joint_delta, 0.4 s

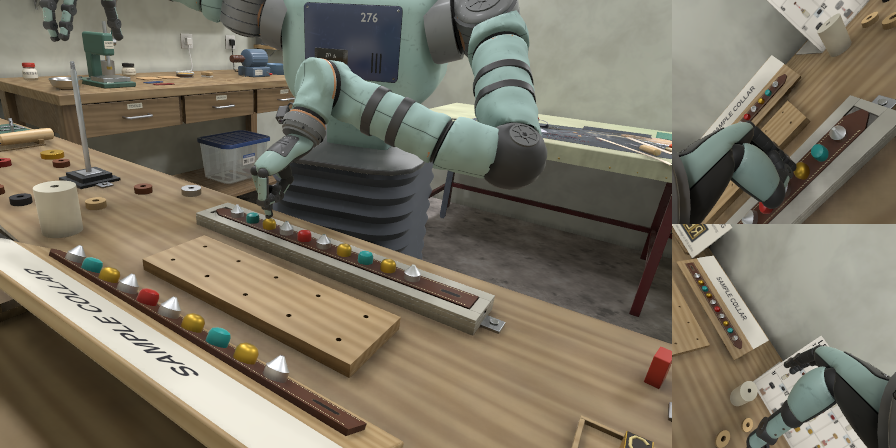R joints 90 98 -60 131 -123 87 -145, 441 -277 276, 0 0 -100, 100 0 0, 81, tips 13 -10 103, 18 89 104, 3 90 105. L joints 57 28 -61 121 61 -118 111, 415 -6 48, 2 -1 -100, -97 25 -2, 0, tips 18 -37 67, 15 -41 105, 5 -36 63. Torso joints 228. Camera 981 290 299, -87 -30 -39, -34 94 6

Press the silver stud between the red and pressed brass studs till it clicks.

L509499512509527475512500t500500500i499500500m500500500
